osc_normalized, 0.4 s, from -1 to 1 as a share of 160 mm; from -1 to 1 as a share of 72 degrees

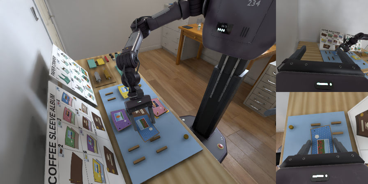R 561 -66 79, 16 59 -79, 97 -26 0, 77. L 402 294 271, 86 -51 -7, -50 -86 14, 110. Base. Camera 803 205 571, -47 -60 -64, -77 64 -3

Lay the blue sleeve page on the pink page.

[-0.506, -0.277, 0.007, -0.009, -0.001, -0.004, -0.24, 0.000, 0.000, 0.000, 0.000, 0.000, 0.000, -1.00, 0.000, 0.000, 0.000]
